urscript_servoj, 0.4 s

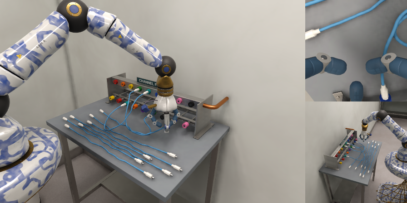R joints 5 48 -33 87 32 53 -91, 541 -236 75, 3 0 -100, 73 68 2, 28, tips 0 -22 132, 19 11 133, -19 11 132. Torso joints 552. Base. Camera -45 -648 511, 71 58 -41, 63 -78 0
servoj([0.0868, 0.8457, -0.5714, 1.5146, 0.5521, 0.9176, -1.5867])
rq_move(205)
set_thumb([0.000, -0.022, 0.132])
set_index([0.019, 0.011, 0.133])
set_middle([-0.019, 0.011, 0.132])
set_torso([0.552])
set_base([0.000, 0.000, 0.0000])

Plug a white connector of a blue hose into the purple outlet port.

servoj([0.0837, 0.8853, -0.6516, 1.5175, 0.6268, 0.9428, -1.3678])
set_thumb([0.000, -0.023, 0.132])
set_torso([0.551])
